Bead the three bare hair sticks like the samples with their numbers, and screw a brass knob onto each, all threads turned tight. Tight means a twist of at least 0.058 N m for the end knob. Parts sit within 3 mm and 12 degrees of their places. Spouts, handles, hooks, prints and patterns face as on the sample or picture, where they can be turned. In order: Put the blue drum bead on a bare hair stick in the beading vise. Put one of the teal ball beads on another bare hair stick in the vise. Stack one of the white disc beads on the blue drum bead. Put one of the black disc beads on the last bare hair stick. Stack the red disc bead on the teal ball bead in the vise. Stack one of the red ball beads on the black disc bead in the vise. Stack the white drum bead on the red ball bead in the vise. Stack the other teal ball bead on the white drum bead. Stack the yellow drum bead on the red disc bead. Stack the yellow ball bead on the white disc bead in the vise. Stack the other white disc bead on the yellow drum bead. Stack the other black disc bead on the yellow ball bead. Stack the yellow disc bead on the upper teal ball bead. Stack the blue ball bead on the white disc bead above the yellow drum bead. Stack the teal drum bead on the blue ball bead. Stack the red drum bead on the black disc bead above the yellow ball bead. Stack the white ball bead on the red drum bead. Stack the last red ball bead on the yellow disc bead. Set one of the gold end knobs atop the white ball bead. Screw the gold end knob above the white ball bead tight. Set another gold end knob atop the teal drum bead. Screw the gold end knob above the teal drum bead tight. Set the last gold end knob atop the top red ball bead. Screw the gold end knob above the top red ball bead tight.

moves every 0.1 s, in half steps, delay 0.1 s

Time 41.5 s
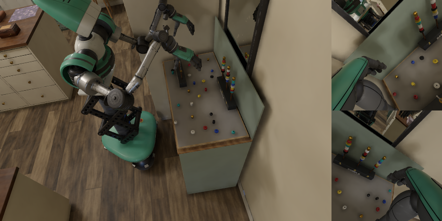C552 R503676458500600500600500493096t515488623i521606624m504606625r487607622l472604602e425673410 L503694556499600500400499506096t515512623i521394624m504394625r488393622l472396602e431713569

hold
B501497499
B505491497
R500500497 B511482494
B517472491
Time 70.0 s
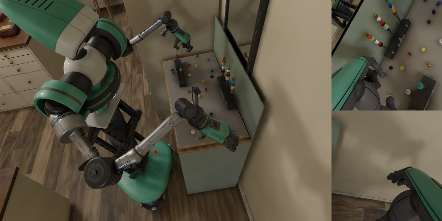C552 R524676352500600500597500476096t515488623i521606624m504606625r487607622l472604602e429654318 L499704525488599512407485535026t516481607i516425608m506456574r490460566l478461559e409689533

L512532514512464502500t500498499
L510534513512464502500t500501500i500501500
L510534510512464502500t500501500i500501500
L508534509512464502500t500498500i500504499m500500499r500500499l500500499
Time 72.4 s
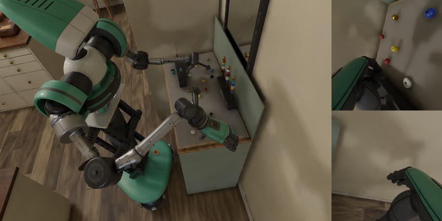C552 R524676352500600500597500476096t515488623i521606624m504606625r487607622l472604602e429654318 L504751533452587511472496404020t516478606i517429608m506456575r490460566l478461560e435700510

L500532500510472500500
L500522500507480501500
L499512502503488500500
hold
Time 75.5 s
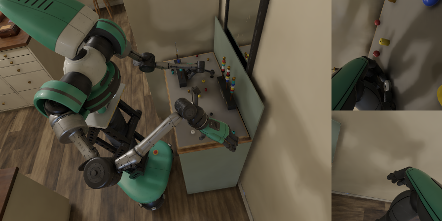C552 R524676352500600500597500476096t515488623i521606624m504606625r487607622l472604602e429654318 L504765534449586507494504400010t517471606i517435608m506456574r490460566l479461559e445699502

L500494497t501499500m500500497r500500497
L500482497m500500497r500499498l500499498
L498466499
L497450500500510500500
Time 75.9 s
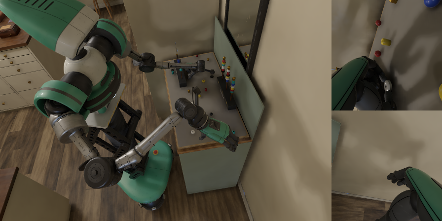C552 R525676352500600500597500476096t515488623i521606624m504606625r487607622l472604602e429654318 L504762533449586506494504400010t518471607i518436608m506456570r490460562l479460556e445699502

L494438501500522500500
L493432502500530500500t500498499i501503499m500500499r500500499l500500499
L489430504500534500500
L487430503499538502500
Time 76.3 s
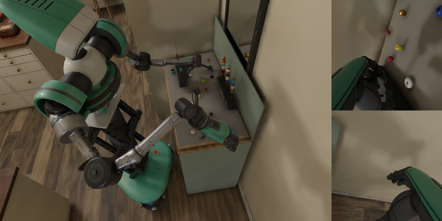C552 R524676352500600500597500476096t515488623i521606624m504606625r487607622l472604602e429654318 L503749534451586515477504403008t518470606i518438607m506456569r490459562l479460556e437700507

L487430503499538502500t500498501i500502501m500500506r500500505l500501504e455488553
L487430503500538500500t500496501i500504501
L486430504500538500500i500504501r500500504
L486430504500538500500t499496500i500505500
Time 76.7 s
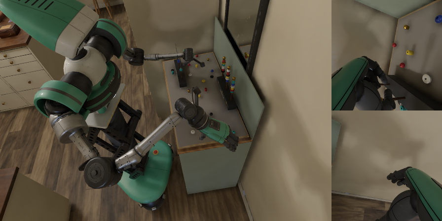C552 R525676352500600500597500476096t515488623i521606624m504606625r487607622l472604602e429654318 L501734535458586528450503413003t518467606i519442608m506457574r490460566l478461559e427698518

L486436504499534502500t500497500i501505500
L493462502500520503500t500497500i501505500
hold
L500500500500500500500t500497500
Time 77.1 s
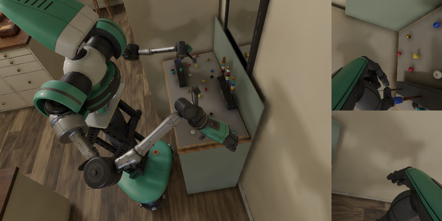C552 R524676352500600500597500476096t515488623i521606624m504606625r487607622l472604602e429654318 L499723536463586536434503425000t518463607i519447608m506456575r490460566l478461559e420695526

Lt500497500
L500500500t500496500
L500498500t500500499i499496500
L507494498498496499500t500507501i499490500
L515492497498494496500t500513499i498486499
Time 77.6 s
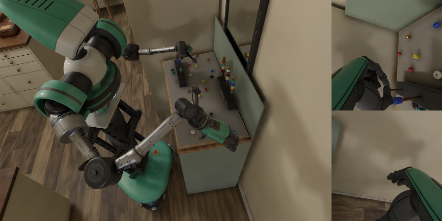C552 R524676352500600500597500476096t515488623i521606624m504606625r487607622l472604602e429654318 L499724536463586535434503425000t518460607i519447608m506456575r490460566l478461559e420695526

L525520494497488495500t499514500i498484499
L529558493495482491500t499511501
L525588494493480489500t499506500
L515600497493480489500
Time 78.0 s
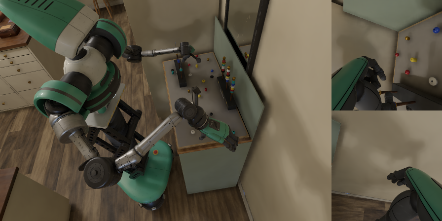C552 R524676352500600500597500476096t515488623i521606624m504606625r487607622l472604602e429654318 L504728535464588530441503419017t517475607i517430607m506456575r490460566l478461559e425697522

L506604499494478488500t500501499
L502602501494478488500
L500582500495482491500
L500558500495488493500e503506487
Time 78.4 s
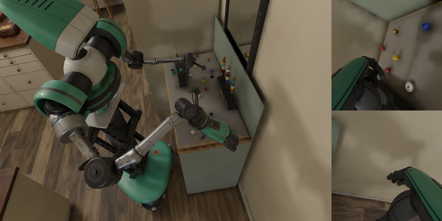C552 R524676352500600500597500476096t515488623i521606624m504606625r487607622l472604602e429654318 L506750534467592520455504411020t517477606i517428607m506456575r490460566l478461559e426701513

L500530500498494496500
L499510502
hold
hold
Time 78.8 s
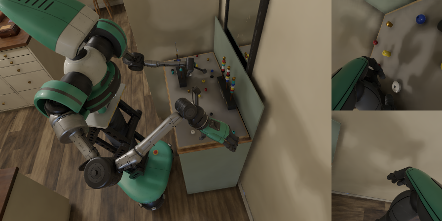C552 R525676352500600500597500476096t515488623i521606624m504606625r487607622l472604602e429654318 L506759534469593517461503408020t517477606i517428607m506456575r490460566l478461559e427702511

L500510500500494500500
L500522500500488500500
L500528500500488500500
L500526500501488498500
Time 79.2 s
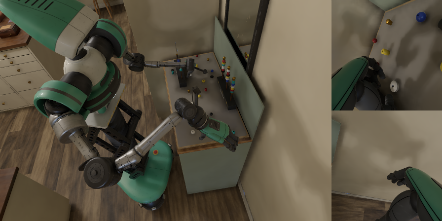C552 R524676352500600500597500476096t515488623i521606624m504606625r487607622l472604602e429654318 L506761534468593515465503407020t517477606i517428607m506456575r490460566l478461559e428703510

L500520500
L500514500
hold
L499504502
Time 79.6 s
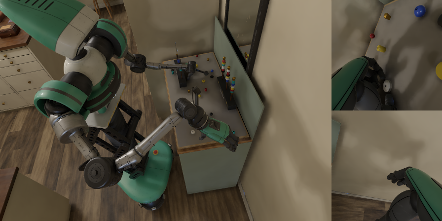C552 R524676352500600500597500476096t515488623i521606624m504606625r487607622l472604602e429654318 L506765534468594514470504405020t516477606i517428607m506456575r490460566l478461559e430703507

hold
hold
Lt501496501i500505501
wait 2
Li501505500
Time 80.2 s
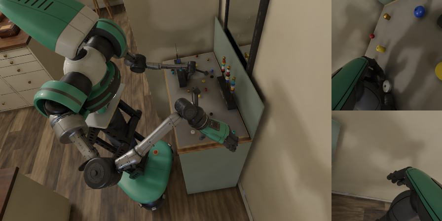C552 R524676351500600500597500476096t515488623i521606624m504606625r487607622l472604602e429654318 L506765534468594514470504405018t516476606i517431608m506456575r490460566l478461559e430703507

Lt501497500i501506500
L497506500499500502500
Lt502497500i501506500
Lt501497500
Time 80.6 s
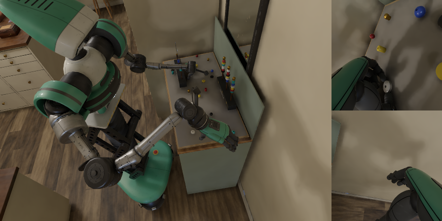C552 R524676351500600500597500476096t515488623i521606624m504606625r487607622l472604602e429654318 L506765534468594514470504405013t516474607i518435608m506456575r490460566l478461559e430703508

Lt501496500i501506500
Lt500500499i500502499m500500499
Lt500500499m500500497r500500498l501500498
Lr500500497
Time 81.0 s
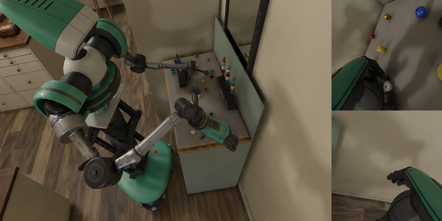C552 R524676352500600500597500476096t515488623i521606624m504606625r487607622l472604602e429654318 L506765534468594514470504405011t517472607i518436608m506456574r490460566l478461559e430703508

L497502497t501498500i501504499m500500497l501500497
L497496497m500500497r500500497l500499498
L498486499
L500472500
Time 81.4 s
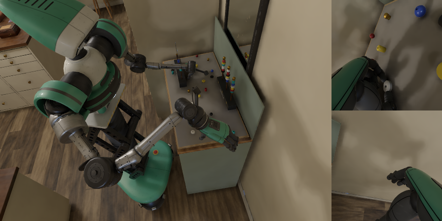C552 R524676352500600500597500476096t515488623i521606624m504606625r487607622l472604602e429654318 L506765534468594514470503405010t517472606i518437608m507456571r490460563l479461556e430703508

L500452500500504500500
L497428500500512500500
L497412500500520500500
L494404501500526500500
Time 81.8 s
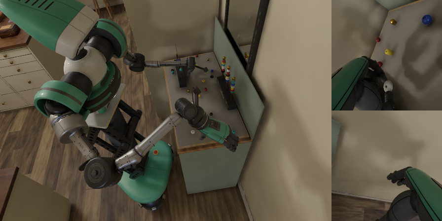C552 R525676352500600500597500476096t515488623i521606624m504606625r487607622l472604602e429654318 L506755534468594515466503406010t518472607i518437608m507456569r490460562l479460556e427702510

L490406502500528500500e474482546
L487412503502526501500e475478544
L483414505500526503500e475478541
L478408508499528502500
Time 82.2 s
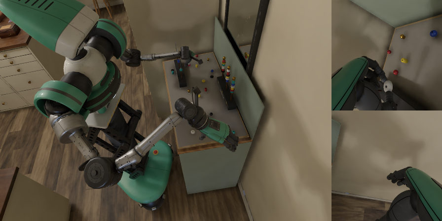C552 R524676352500600500597500476096t515488623i521606624m504606625r487607622l472604602e429654318 L504735535472594521448504414010t518472607i518437608m507456569r490460562l479460556e421699519

L470406512500530500500
L462408513500528500500
L457418515500528500500
L456428516500526500500
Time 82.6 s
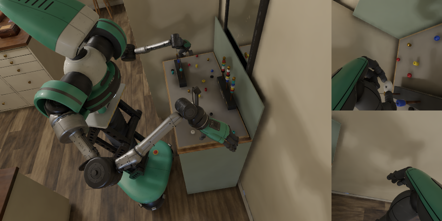C552 R525676352500600500597500476096t515488623i521606624m504606625r487607622l472604602e429654318 L498716537477594526431504427010t518472607i518437608m507456569r490460562l479460556e413694527

L460448514500520503500
L468476511500514503500
L481494508500508500500
L492498504500504500500
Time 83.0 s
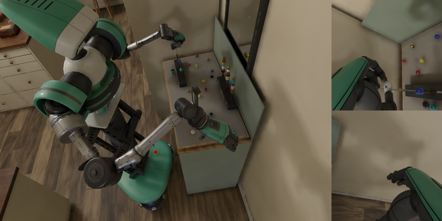C552 R524676352500600500597500476096t515488623i521606624m504606625r487607622l472604602e429654318 L490705540481594529421503439010t518472607i518437608m507456569r490460562l479460556e404692529

Lt499499499r500499499
hold
hold
hold
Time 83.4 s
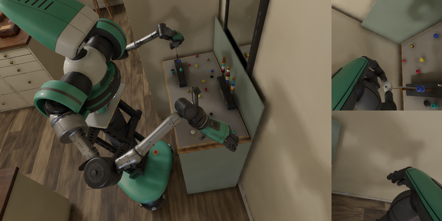C552 R524676352500600500597500476096t515488623i521606624m504606625r487607622l472604602e429654318 L489704540482594530420503441010t517472607i518437608m507456569r490459561l479460556e402692529

L500500500
L500502500
hold
hold
hold
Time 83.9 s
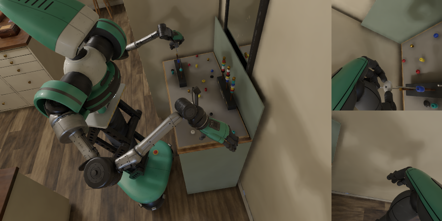C552 R524676352500600500597500476096t515488623i521606624m504606625r487607622l472604602e429654318 L489705540482594530420503441010t517472607i518437608m507456569r490459561l479460556e402692529

L500512503499500502500
L500526503496500505500
L502526501
L502520501e493498502
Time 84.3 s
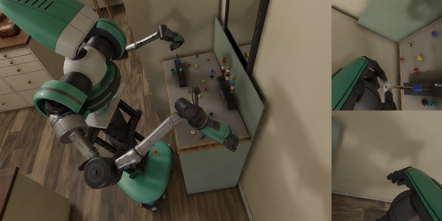C552 R524676352500600500597500476096t515488623i521606624m504606625r487607622l472604602e429654318 L489708540480594528420500440010t517472607i518437608m507456569r490459561l479460556e402692528

L500516500
L498514499
L498508499
hold
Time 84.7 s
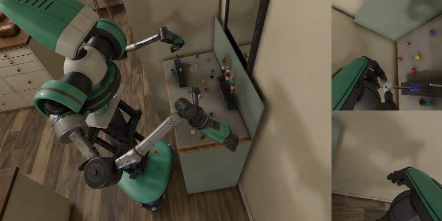C552 R524676352500600500597500476096t515488623i521606624m504606625r487607622l472604602e429654318 L489712540480594528420500441010t517472606i518437608m507456569r490459561l479460556e400692528

L500500500
hold
L500502500
L500516500
L500530500
